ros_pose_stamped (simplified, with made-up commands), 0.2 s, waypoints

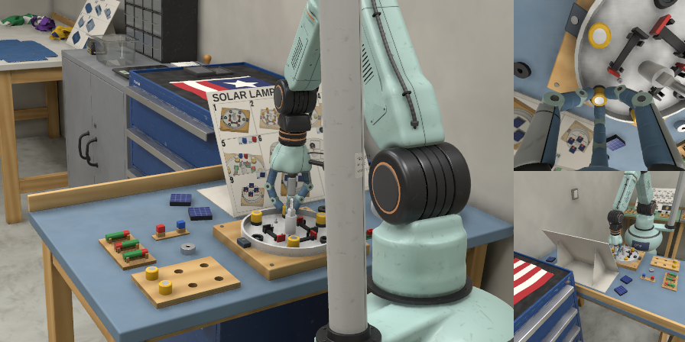R 405 -127 55, 0 0 -100, 11 99 0, 19, tips 0 -17 145, 15 8 145, -15 9 145. Base. Camera -664 842 655, 73 -60 -34, -62 -78 4
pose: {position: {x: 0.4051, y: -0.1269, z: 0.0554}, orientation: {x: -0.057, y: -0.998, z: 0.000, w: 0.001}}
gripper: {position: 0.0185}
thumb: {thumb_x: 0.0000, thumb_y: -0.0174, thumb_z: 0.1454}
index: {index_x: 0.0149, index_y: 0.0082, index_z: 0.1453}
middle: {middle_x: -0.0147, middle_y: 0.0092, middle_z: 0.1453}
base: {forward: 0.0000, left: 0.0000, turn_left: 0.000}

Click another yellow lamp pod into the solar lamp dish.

pose: {position: {x: 0.4051, y: -0.1269, z: 0.0564}, orientation: {x: -0.057, y: -0.998, z: 0.000, w: 0.002}}
gripper: {position: 0.0200}
thumb: {thumb_x: 0.0000, thumb_y: -0.0194, thumb_z: 0.1454}
index: {index_x: 0.0169, index_y: 0.0092, index_z: 0.1453}
middle: {middle_x: -0.0167, middle_y: 0.0102, middle_z: 0.1453}
